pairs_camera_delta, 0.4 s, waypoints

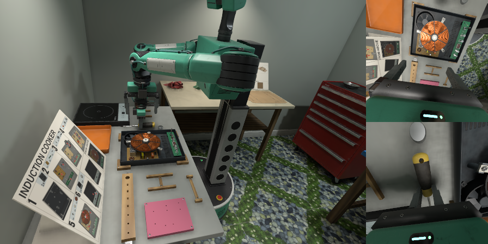R -259 18 1165, -13 85 50, 23 52 -82, 26. L -177 -49 818, -12 86 50, 96 -3 28, 108. Base. Camera 661, 12 -86 -50

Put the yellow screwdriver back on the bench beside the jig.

R: position x=-1 y=+12 z=+7 rotation rx=-0.1 ry=+0.0 rz=+0.1 grip=-26 | L: position x=+0 y=+0 z=+0 | base forward=+0 left=+0 turn_left=+0.0
